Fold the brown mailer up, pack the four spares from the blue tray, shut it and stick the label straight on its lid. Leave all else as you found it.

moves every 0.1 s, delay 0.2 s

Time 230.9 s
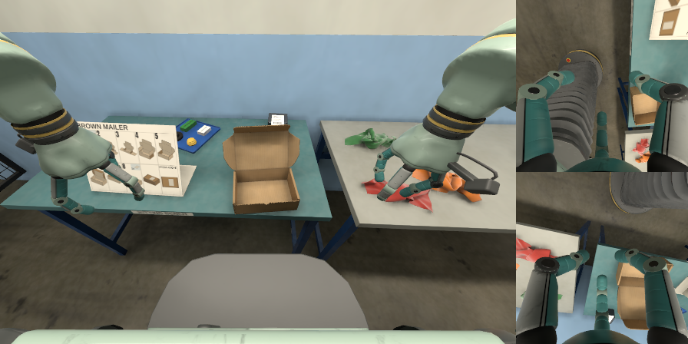C547 R575576308500600500406500535044t500470647i526515647m474515647e635530273 L425576306500600500466500594089t500552647i546473647m455474647e367519266 E500547

B500522461
B500526454
B500530447
B500533440
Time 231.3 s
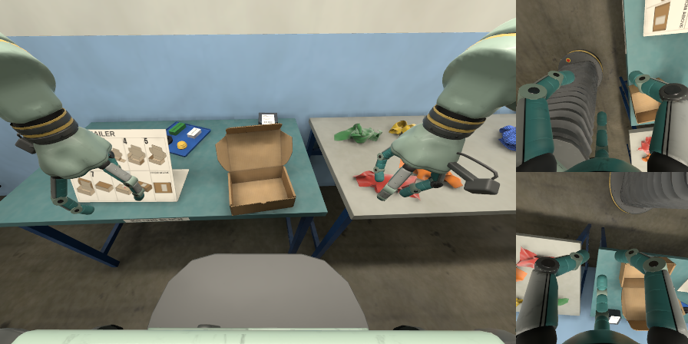C547 R575576308500600500406500535044t500470647i526515647m474515647e634530272 L425576306500600500466500594089t500552647i546473647m455474647e367519267 E500547

R499498499 B500536435
B500539430
B500542425
B501544422
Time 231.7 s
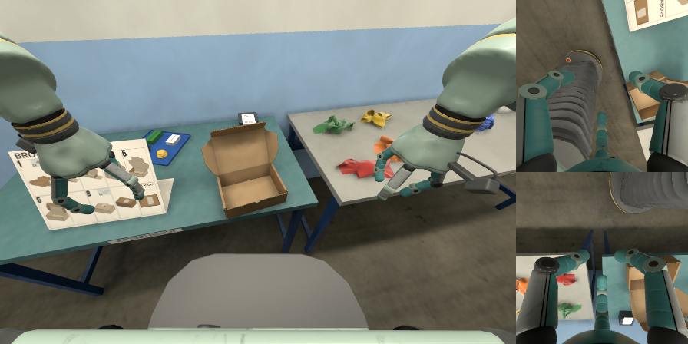C547 R575576308500600500406500535044t500470647i526515647m474515647e634530271 L425576306500600500466500594089t500552647i546473647m455474647e367519268 E500547

B501545419
B501546417
B501547416
B501547415
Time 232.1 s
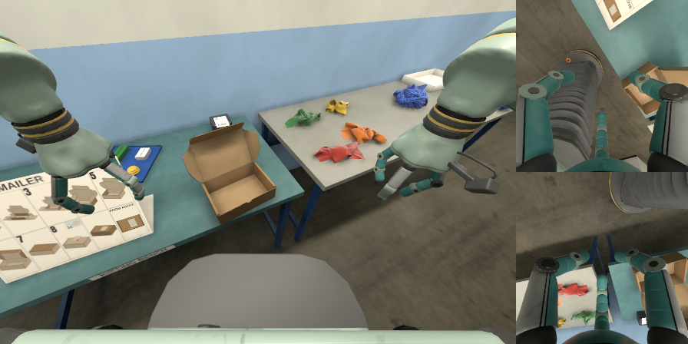C547 R575576309500600500406500535044t500470647i526515647m474515647e634530271 L425576306500600500466500594089t500552647i546473647m455474647e367519269 E500547

B501547415
B501547416
B501546419
B501544421
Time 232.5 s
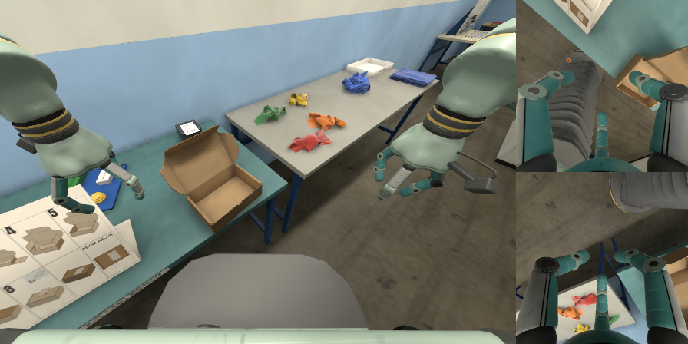C547 R575576309500600500406500535044t500470647i526515647m474515647e634530271 L425576306500600500466500594089t500552647i546473647m455474647e367519269 E500547

B501542424
B500540428
B500537433
B500534439
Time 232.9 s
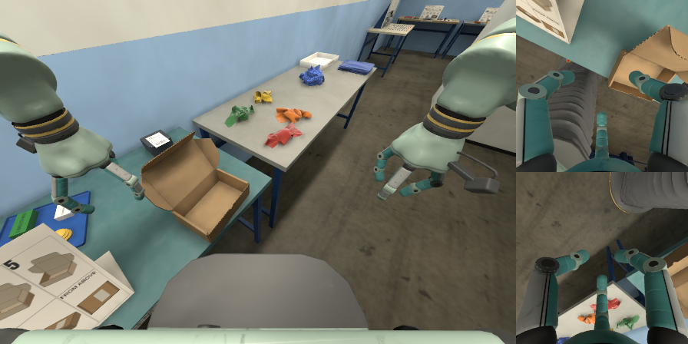C547 R575576309500600500406500535044t500470647i526515647m474515647e635530271 L425576306500600500466500594089t500552647i546473647m455474647e368519268 E500547

B500531445
B500527451
B500523458
B499520465
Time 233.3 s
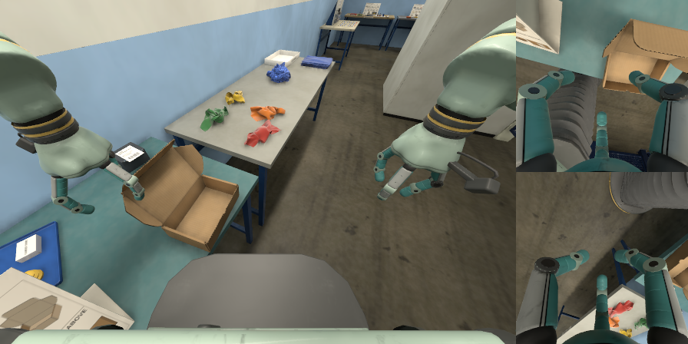C547 R575576309500600500406500535044t500470647i526515647m474515647e635530272 L425576306500600500466500594089t500552647i546473647m455474647e368519267 E500547

B499515473
B500511481
B500506489
hold
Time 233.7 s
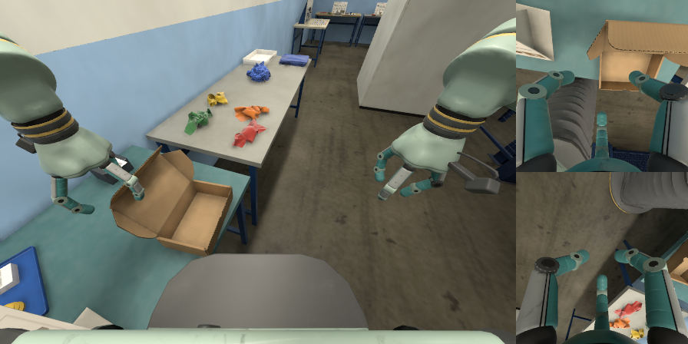C547 R576576308500600500406500535044t500470647i526515647m474515647e636530274 L425576306500600500466500594089t500552647i546473647m455474647e369519266 E500547

hold
hold
hold
hold
